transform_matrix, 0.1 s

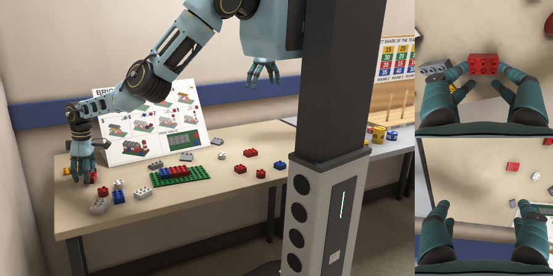R 367 -186 257, 0 0 -100, 0 100 0, 112, tips 19 -66 131, 19 66 131, -19 66 131, -19 -66 131. L 437 534 22, 4 8 -100, -89 46 0, 43, tips 18 29 131, 19 -31 131, -19 -23 130, -19 23 130. Base. Camera -605 715 510, 79 -51 -35, -55 -84 -2
right matrix: -1.000 0.001 -0.001 0.367 0.001 1.000 0.002 -0.186 0.001 0.002 -1.000 0.257; gripper: 0.112; thumb: 0.019 -0.066 0.131; index: 0.019 0.066 0.131; middle: -0.019 0.066 0.131; ring: -0.019 -0.066 0.131
left matrix: -0.460 -0.887 0.039 0.437 -0.884 0.462 0.078 0.534 -0.087 0.001 -0.996 0.022; gripper: 0.043; thumb: 0.018 0.029 0.131; index: 0.019 -0.031 0.131; middle: -0.019 -0.023 0.130; ring: -0.019 0.023 0.130
base: 0.000 0.000 0.000

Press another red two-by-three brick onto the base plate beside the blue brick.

left matrix: -0.460 -0.887 0.039 0.436 -0.884 0.462 0.078 0.534 -0.087 0.001 -0.996 0.031; gripper: 0.029; thumb: 0.018 0.024 0.130; index: 0.019 -0.023 0.130; middle: -0.019 -0.022 0.130; ring: -0.019 0.022 0.130
